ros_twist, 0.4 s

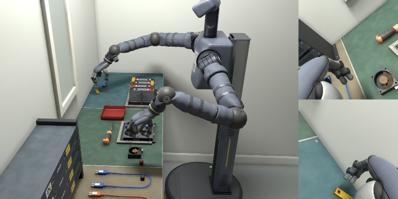R 694 -169 91, -1 1 -100, 93 38 0, 42, tips 15 19 125, 23 76 125, 7 75 125, -10 40 66, -22 39 59. L 400 531 150, 0 0 -100, -100 0 0, 42, tips 15 -19 124, 24 -75 126, 6 -75 125, -10 -41 66, -21 -39 59. Base. Camera 339 1644 874, 2 -89 -45, -100 -3 0

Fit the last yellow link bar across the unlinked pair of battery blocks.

right_twist: {linear: {x: 0.078, y: -0.069, z: -0.118}, angular: {x: -0.02, y: -0.01, z: -0.06}}
right_gripper: {position: 0.042}
right_thumb: {thumb_x: 0.000, thumb_y: 0.000, thumb_z: 0.000}
right_index: {index_x: 0.000, index_y: 0.000, index_z: 0.000}
right_middle: {middle_x: 0.000, middle_y: 0.000, middle_z: 0.000}
right_ring: {ring_x: 0.000, ring_y: 0.000, ring_z: 0.000}
right_little: {little_x: 0.000, little_y: 0.000, little_z: 0.000}
left_twist: {linear: {x: 0.000, y: 0.000, z: 0.000}, angular: {x: 0.00, y: 0.00, z: 0.00}}
left_gripper: {position: 0.042}
left_thumb: {thumb_x: 0.000, thumb_y: 0.000, thumb_z: 0.000}
left_index: {index_x: 0.000, index_y: 0.000, index_z: 0.000}
left_middle: {middle_x: 0.000, middle_y: 0.000, middle_z: 0.000}
left_ring: {ring_x: 0.000, ring_y: 0.000, ring_z: 0.000}
left_little: {little_x: 0.000, little_y: 0.000, little_z: 0.000}
cmd_vel: {linear: {x: 0.000, y: 0.000}, angular: {z: 0.000}}
